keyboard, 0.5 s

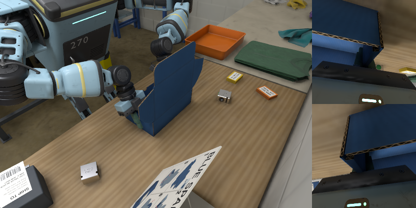R -77 571 511, 33 90 -28, 66 0 75, 9. L 80 561 694, 34 89 -30, 66 0 75, 9. Base. Camera 595, -2 68 74, 100 4 0

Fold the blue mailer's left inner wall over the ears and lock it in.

R> x9 L> f11 s1 x1
